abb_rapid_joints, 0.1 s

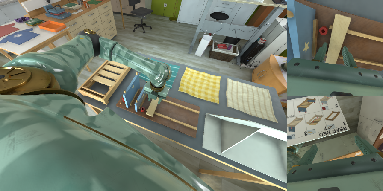R joints 141 38 -141 70 -111 130 -51, 478 -427 385, -20 -28 -94, 32 -93 20, 110. L joints 78 44 -98 118 99 -94 119, 369 172 55, -1 0 -100, 25 -97 0, 45. Torso joints 420. Base. Head 37 56. Camera 97 43 544, 44 34 -83, 60 -80 0
T_ROB_R: MoveAbsJ [140.8,38.4,-140.8,70.1,-111.4,130.0,-50.8], vmax, fine, tool0;
T_ROB_R: g_MoveTo 110.0;
T_ROB_L: MoveAbsJ [78.1,44.1,-98.4,117.6,99.3,-93.9,118.8], vmax, fine, tool0;
T_ROB_L: g_MoveTo 44.8;
Set_torso [419.5];
Set_base [0.0,0.0,0.0];
Set_head [37.2,56.2];

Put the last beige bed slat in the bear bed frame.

T_ROB_L: MoveAbsJ [77.5,43.6,-98.7,117.3,98.2,-93.8,118.8], vmax, fine, tool0;
Set_base [0.1,0.2,0.0];
